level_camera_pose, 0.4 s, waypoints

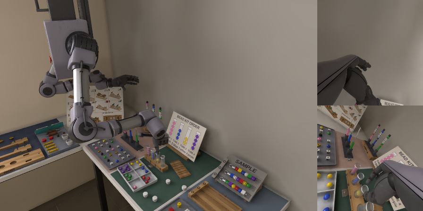R -24 698 988, 0 100 0, 14 0 99, 10, tips 14 29 124, 22 64 126, 5 45 63, -12 43 56, -28 40 51. L -196 456 1386, 75 22 -62, -65 37 -66, 96, tips 15 12 123, 26 -105 124, 5 -106 125, -16 -106 121, -40 -102 103. Base. Camera 1560, -1 41 91, 100 3 0
R494675497500600500514500599010t500500500i500500500m500500500r500500500l500500500 L451614597575522438435537434096t500500500i500500500m500500500r500500500l500500500 B500500500

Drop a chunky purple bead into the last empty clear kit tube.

R489673496500600500514500599011t500499500i500501500m500499510r500498509l500498507
